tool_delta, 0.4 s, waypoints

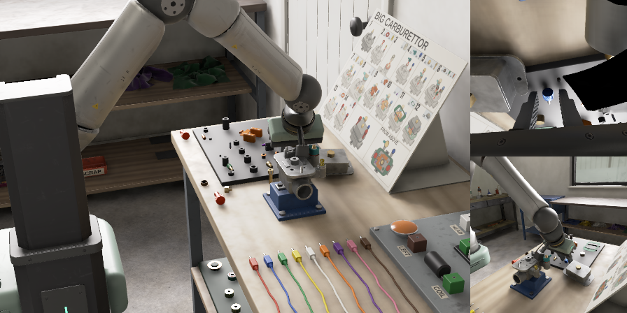R 98 772 1566, -7 87 49, -99 0 -15, 28. Camera 1649, -2 44 90, 100 3 0

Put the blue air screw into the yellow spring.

R500500500500500500492
